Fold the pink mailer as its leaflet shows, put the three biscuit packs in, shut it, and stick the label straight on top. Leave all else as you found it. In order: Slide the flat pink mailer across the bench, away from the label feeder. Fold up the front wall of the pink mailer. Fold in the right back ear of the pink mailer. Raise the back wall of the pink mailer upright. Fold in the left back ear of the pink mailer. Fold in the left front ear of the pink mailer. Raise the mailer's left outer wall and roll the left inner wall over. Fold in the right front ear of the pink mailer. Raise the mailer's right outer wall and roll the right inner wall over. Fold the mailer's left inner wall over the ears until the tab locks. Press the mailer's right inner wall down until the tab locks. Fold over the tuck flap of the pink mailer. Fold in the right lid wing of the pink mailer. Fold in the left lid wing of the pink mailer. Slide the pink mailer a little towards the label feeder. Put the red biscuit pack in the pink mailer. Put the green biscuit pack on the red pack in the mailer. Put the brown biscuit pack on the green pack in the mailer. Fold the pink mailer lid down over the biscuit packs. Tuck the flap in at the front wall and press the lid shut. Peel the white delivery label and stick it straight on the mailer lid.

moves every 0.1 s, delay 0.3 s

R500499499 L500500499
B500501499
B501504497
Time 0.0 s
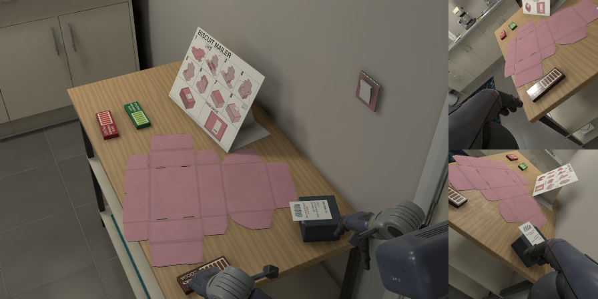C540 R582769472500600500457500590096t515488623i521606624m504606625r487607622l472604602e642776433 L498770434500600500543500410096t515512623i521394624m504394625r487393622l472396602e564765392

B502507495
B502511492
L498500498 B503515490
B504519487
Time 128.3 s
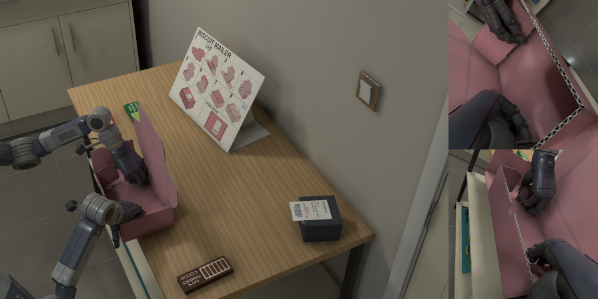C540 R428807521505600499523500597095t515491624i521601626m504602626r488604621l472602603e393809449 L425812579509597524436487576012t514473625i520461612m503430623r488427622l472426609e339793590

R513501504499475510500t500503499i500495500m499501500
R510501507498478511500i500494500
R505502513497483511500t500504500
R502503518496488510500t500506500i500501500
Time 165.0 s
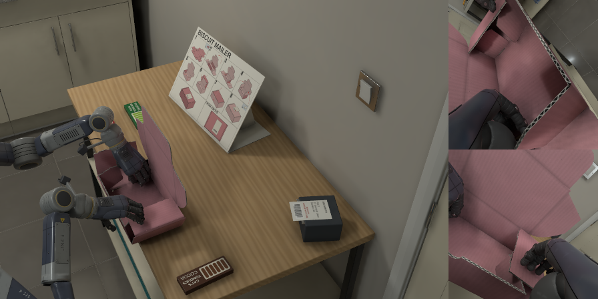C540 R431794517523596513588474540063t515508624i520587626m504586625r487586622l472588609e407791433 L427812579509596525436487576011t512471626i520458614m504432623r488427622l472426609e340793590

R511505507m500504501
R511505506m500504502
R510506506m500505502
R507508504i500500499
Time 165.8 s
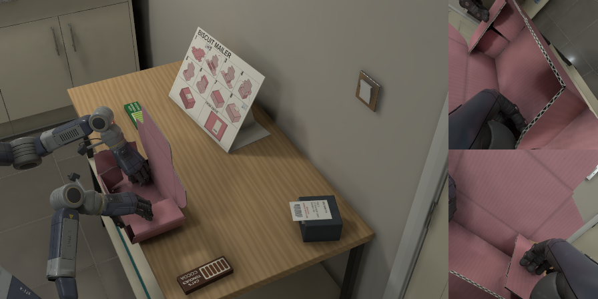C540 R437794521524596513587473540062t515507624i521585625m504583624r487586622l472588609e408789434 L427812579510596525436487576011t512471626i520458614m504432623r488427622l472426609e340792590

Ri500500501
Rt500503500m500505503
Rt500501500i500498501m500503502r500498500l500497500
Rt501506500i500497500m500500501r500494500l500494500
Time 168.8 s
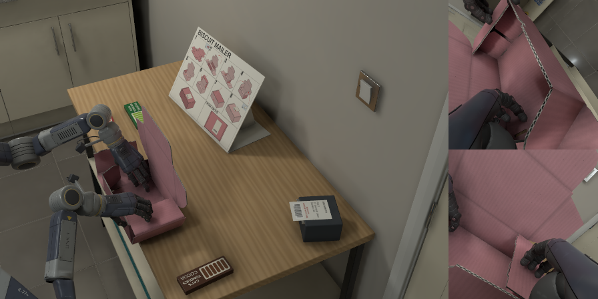C540 R437794521526596514587471540057t515515624i521586625m503587625r487580622l472582609e407790434 L426811581511597523436489576081t515497624i520425624m505378621r488408621l473408608e339793590

L499472498501500502500i502500500m500503500
L497459498498500501500i498517506m500504500
L496457498495500501500i497520506m500505500
L497458499492501501500i498516503m500505500
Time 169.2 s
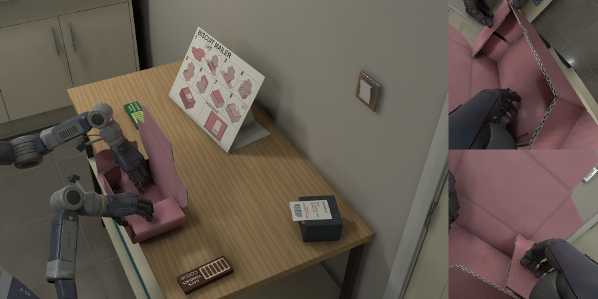C540 R437794521526596514587471540057t516515624i521586625m504587625r487580622l472582609e407790434 L426808579509597523437487576086t515496624i524384619m504405626r488410621l473410609e341792590

L498459500491501501500m500504500
L495464504488502500500i500506500
L489472509483504498500
L484484514479506496500
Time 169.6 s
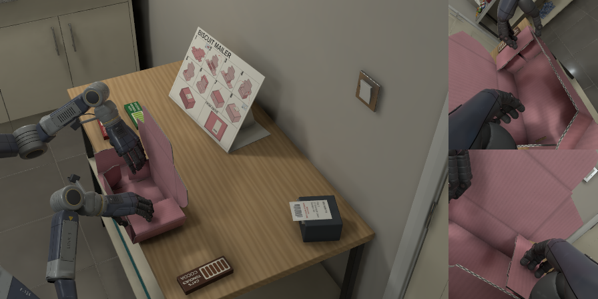C540 R437794521526596514587471540057t516515624i521586625m504587625r487580622l472582609e407790434 L424788578508599514437494578073t515496624i521407625m504409625r488410621l473410609e345783592

L482496517477507494500e485513507
L481504519477507493500
L481506518477507493500
L484509516477507492500
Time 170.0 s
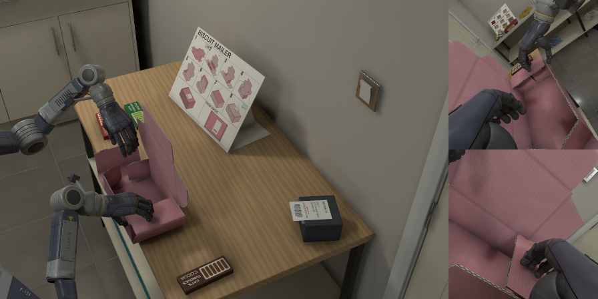C540 R437794521526596514587471540057t516515624i521586625m504587625r487580622l472582609e407790434 L419778582513598487443518580070t515496624i521411625m504411625r488410621l473410609e345779594

L488515513477505492500
L491521510477504492500
L493524508477504492500
L495523506480503493500
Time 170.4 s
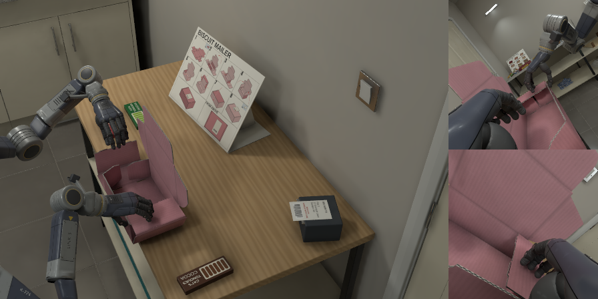C540 R437794521526596514587471540057t516515624i521586625m504587625r487580622l472582609e407791434 L412780587520587456455548575070t515496624i521411625m504411625r488410621l473410609e339786595

L497518503485502495500
L498511501492501497500
L500505501497501499500
hold
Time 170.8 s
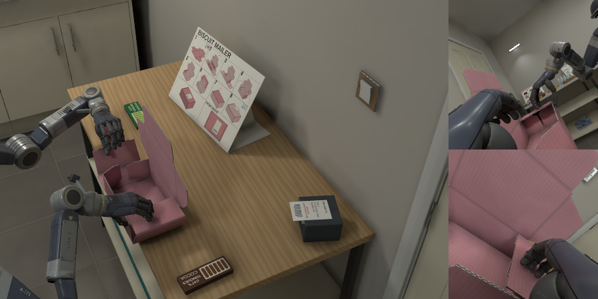C540 R437794521526596514587471540057t516515624i521586625m504587625r487580622l472582609e407791434 L408789590527562427467578554070t515495624i521411625m504411625r488410621l473410609e337793592

hold
hold
L503499496505495503500
L506497492510490507500
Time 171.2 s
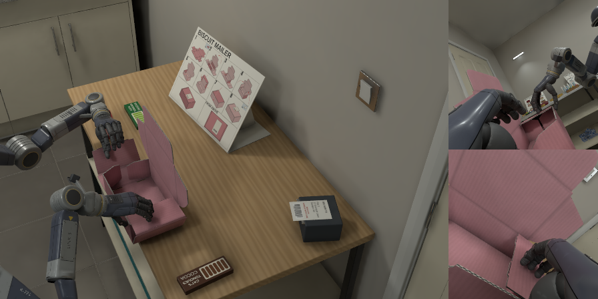C540 R437794521526596514587471540057t516515624i521586625m504587625r487580622l472582609e407791434 L408791590528558423469581550070t515496624i521411625m504411625r488410621l473410609e337793592

L508495489513486510500
L510494487515484512500
L511494486517483513500
L512494486517482513500e493503501
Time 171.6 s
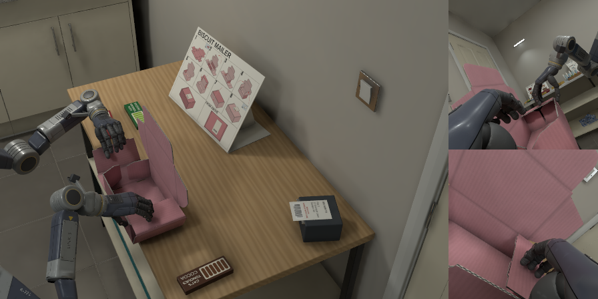C540 R437794521526596514587471540057t516515624i521586625m504587625r487580622l472582609e407791434 L410790588530567432458573554070t515496624i521411625m504411625r488410621l473410609e335797590

L511495488514481513500e495501502
L509497492511480512500
L507499496508477511500
L506500499505475511500
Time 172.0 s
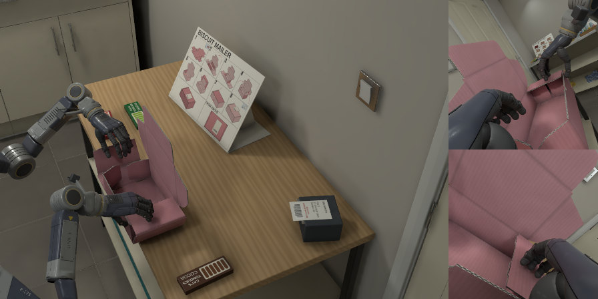C540 R437794521526596514587471540057t516515624i521586625m504587625r487580622l472582609e407790434 L415788583529587460431548555070t515496624i521411625m504411625r488410621l473410609e332801589

L505501500503475511500
L506502500503475511500
L506502500504475511500
L506501500504475512500
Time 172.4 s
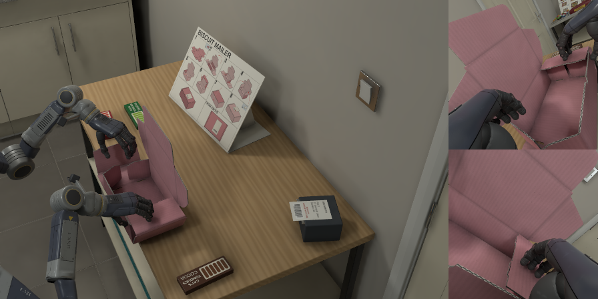C540 R437794521526596514587471540057t516515624i521586625m504588625r487580622l472582609e407790434 L417788583523595479409528530070t515496624i521411625m504411625r488410621l473410609e331801589

L506501501503475511500
L505503501503475510500
L503507503501474509500
L501512505500475507500
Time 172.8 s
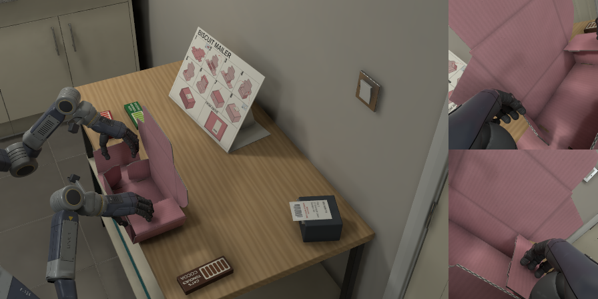C540 R437794521526596514587471540057t516515624i521586625m504588625r487580622l472582609e407790434 L419788583513599490401513498070t515496624i521411625m504411625r488410621l473410609e335798588

L500523504500482504500
L500532502499490502500
L500529501
L500520500
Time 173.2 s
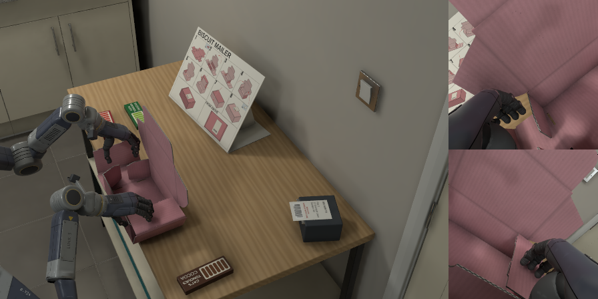C540 R437794521526596514587471540057t516515624i521586625m504588625r487580622l472582609e407790434 L420793585502600495409500458070t515496624i521411625m504411625r488410621l473410609e340796587

L502511496501500500500
L504504492
L507501488501500501500e505496500
L508501486502500501500
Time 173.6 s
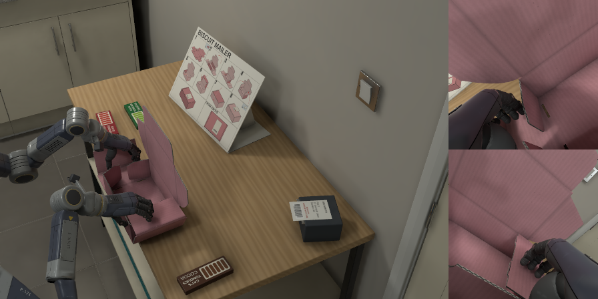C540 R437794521526596514587471540057t516515624i521586625m504588625r487580622l472582609e407790434 L419803585501600494412498452070t515496624i521411625m504411625r488410621l473410609e337802583

L509501484502500501500
L509501484503500502500
L509501483504501503500
L509501484504501502500
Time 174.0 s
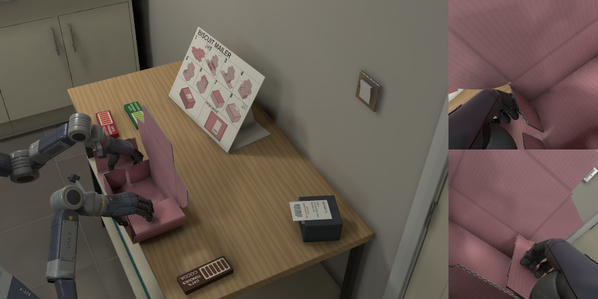C540 R437794521526596514587471540057t516515624i521586625m504588625r487580622l472582609e407790434 L422804580500600497412499452070t515496624i521411625m504411625r488410621l473410609e338801583

L508501488503500502500
L505501491502500502500
L503500495
L502499498501500500500
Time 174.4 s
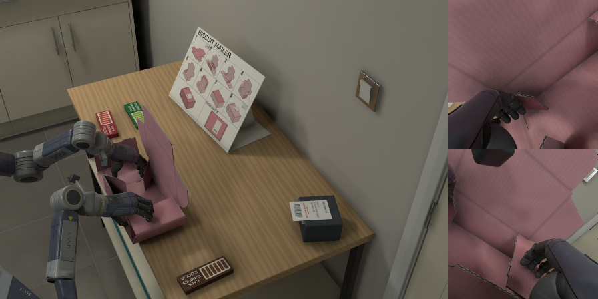C540 R437794521526596514587471540057t516515624i521586625m504588625r487580622l472582609e407790434 L426804573497600502412499453070t514496624i521411625m504411625r488410621l473410609e343798580

L502491498501500500500
L503480496501501501500
L504471495500503501500t501501500
L504464495500506500500
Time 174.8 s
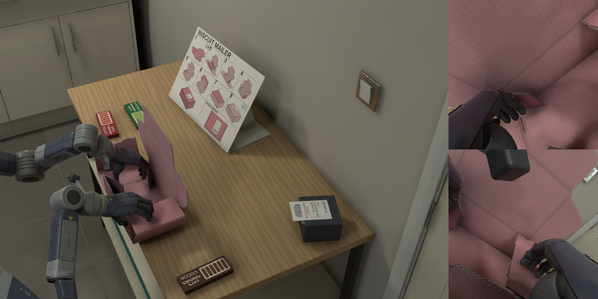C540 R437794521526596514587471540057t516515624i521586625m504588625r487580622l472582609e407790434 L427804571496600504412499452069t514495624i521411625m504412626r488410621l473410609e345797579

L503462497499507499500t501501501
L502464498498507499500
L501471498498506500500
L501480499499504500500t500499499e506485504
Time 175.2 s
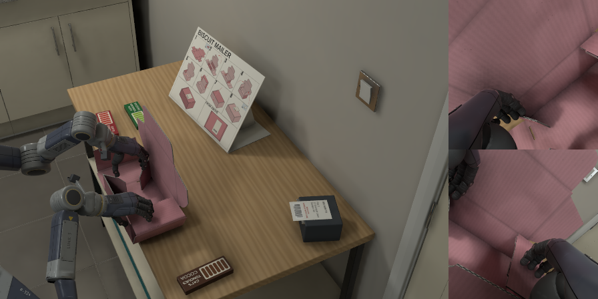C540 R437794521526596514587470540057t516515624i521586625m504588625r487580622l472582609e407790434 L428790569496600504409499458070t515496624i521411625m504411626r488410621l473410609e351790579

L501490500
hold
hold
hold
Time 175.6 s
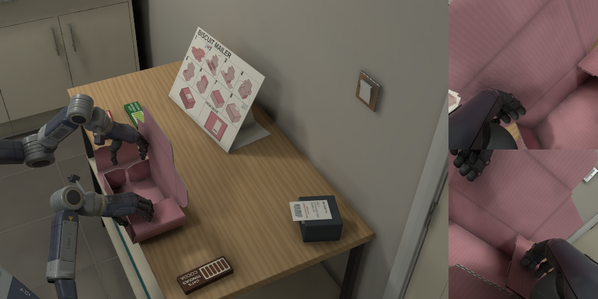C540 R437794521526596514587470540057t516515624i521586625m504588625r487580622l472582609e407790434 L429778568497600503406499465069t516495625i521411625m504411626r488410621l473410609e356782581

hold
hold
L500500501
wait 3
L493501510499502499500
L486500520497503498500
L479500529496504497500
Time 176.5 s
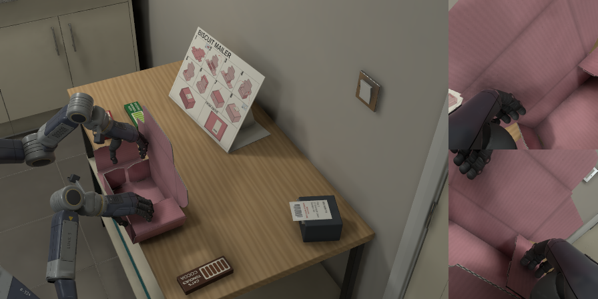C540 R437794521526596514587470540057t516515624i521586625m504588625r487580622l472582609e407790434 L429778569497600503406499465069t515495624i521411625m504411626r488410621l473410609e356781581

L475500534496505497500
L473501536495505497500
L473501535495505497500
L473503535496505496500
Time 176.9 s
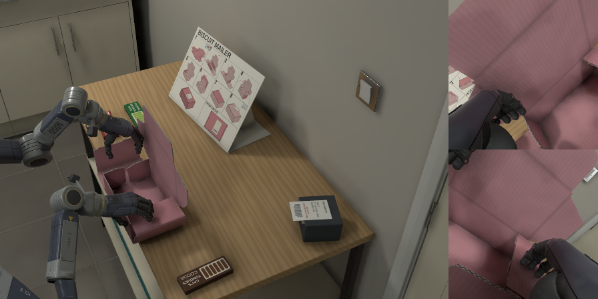C540 R437794521526596514587470540057t516515624i521586625m504588625r487580622l472582609e407790434 L423778576501600499405500469069t515495624i521411625m504411626r488410621l473410609e350785585

L473506535497506496500
L474511533498508496500e470516509
L475516532500509495500
L475519531501509494500
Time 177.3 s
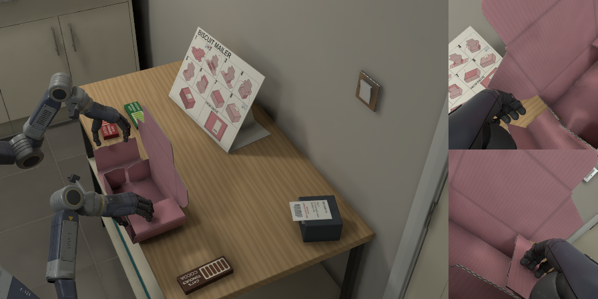C540 R437794521526596514587471540057t516515624i521586625m504588625r487580622l472582609e407790434 L411778591506600492403504476069t515495624i521411625m504411626r488410621l473410609e339792591

L477522528501508493500
L483530519500507493500
L490537508500506494500
L495533502500504496500
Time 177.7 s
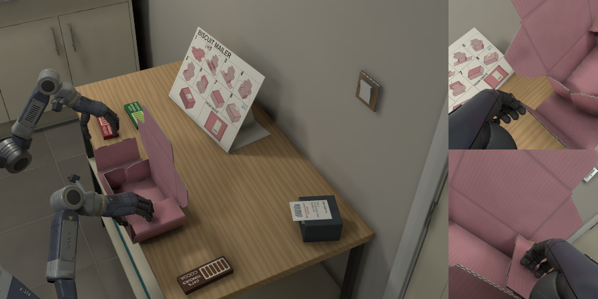C540 R437794521526596514587471540057t516515624i521586625m504588625r487580622l472582609e407790434 L399785606513599490401512489069t515495624i521411625m504411626r488410621l473410609e326800593

L498523499501503497500
L500512499
hold
hold
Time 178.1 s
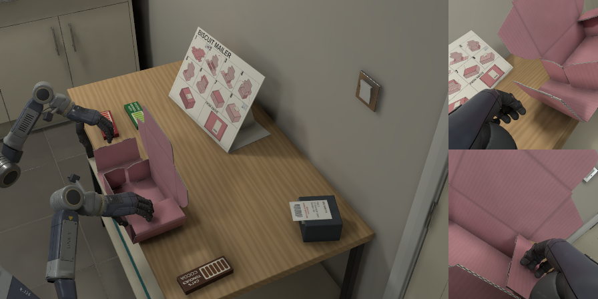C540 R437794521526596514587471540057t516515624i521587625m504588625r487580622l472582609e407790434 L394798611522597489402521498069t515495624i521411625m504411626r488410621l473410609e317810586

hold
hold
hold
L501500499
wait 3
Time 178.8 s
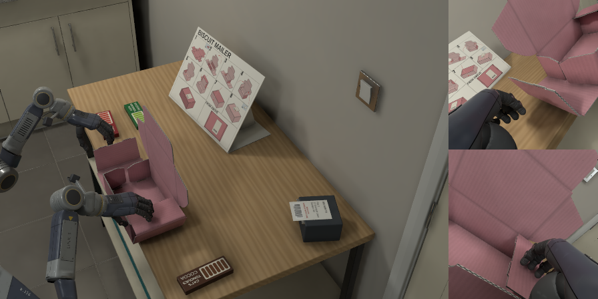C540 R437794521526596514587471540057t516515624i521587625m504588625r487580622l472582609e407790434 L394801610523597489403523499069t515495624i521411625m504411626r488410621l473410609e315812584

L503499496499504496500
L506497492499508493500
L508496489499511490500
L508496487498513487500
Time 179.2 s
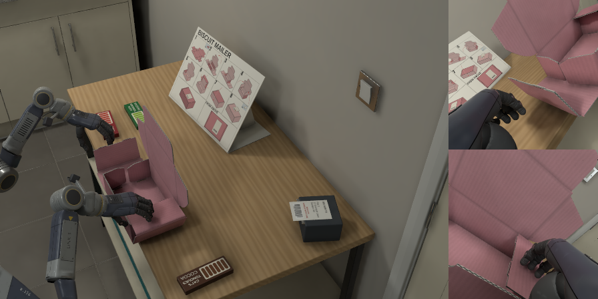C540 R437794521526596514587471540057t516515624i521587625m504588625r487580622l472582609e407790434 L394801610523597489403524500069t515495624i521411625m504411626r488410621l473410609e316812584

L508495486497514486500
L509495487496514486500
L509495489495514487500
L509495489495514487500
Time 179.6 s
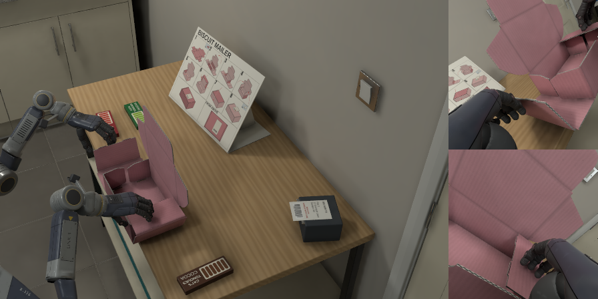C540 R437794521526596514587471540057t516515624i521587625m504588625r487580622l472582609e407790434 L398799605537591481410540516069t515495624i521411625m504411626r488410621l473410609e315813582

L508495489495515487500
L509496489494515488500
L510496490493515490500
L509497490493516491500
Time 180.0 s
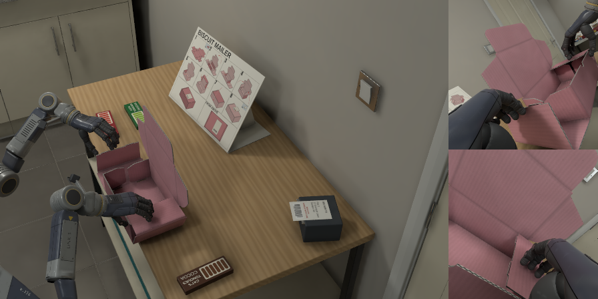C540 R437794521526596514587471540057t516515624i521587625m504588625r487580622l472582609e407790434 L402796599549580466425559531069t515495624i521411625m504411626r488410621l473410609e317813581

L509498489494517491500
L510498488494517492500
L511498486493516494500
L511498484493516496500
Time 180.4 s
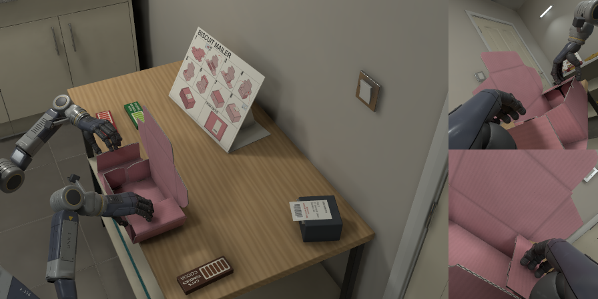C540 R437794521526596514587471540057t516515624i521587625m504588625r487580622l472582609e407790434 L406794593550568446445573540069t515495624i521411625m504411626r488410621l473410609e321811582

L509499486495513497500
L506500489496508498500
L503500494498504500500t499499501
hold
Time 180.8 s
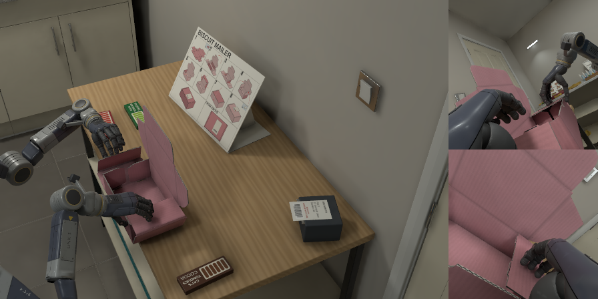C540 R437794521526596514587471540057t516515624i521587625m504588625r487580622l472582609e407790434 L410792587540557429462581544070t515496624i521411625m504411626r488410621l473410609e330805585

L501501500500500500500
hold
hold
L495500506502496501500t500498500i500504500m500504500r500504500l499502500
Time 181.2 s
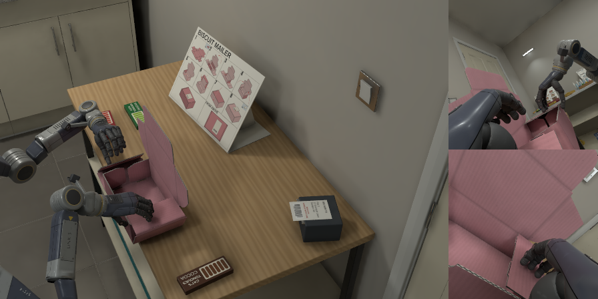C540 R437794521526596514587471540057t516515624i521587625m504588625r487580622l472582609e407790434 L410792584537555425466583544070t515496625i521411625m504411626r488410621l473410609e333803586

L489498513504491502500t500497500
L483497519505487502500
L479497523506484502500t500501500
L478501523505481501500t500495500i500503501m500502500e472518493
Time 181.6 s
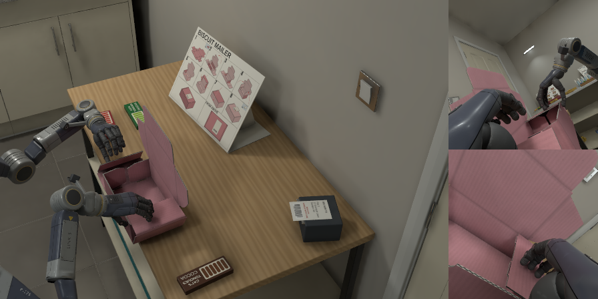C540 R437794521526596514587471540056t516515624i521586625m504588625r487580622l472582609e407790434 L409792586540557428463581545066t515495625i521413625m504413626r488412621l473413610e332803586

L479507521504478499500t500499500i500500501m500500499
L480513517503477498500t500497500i500502500m500501500
L482518513501478497500t500501499i500499499m500499500
L490525503499484494500
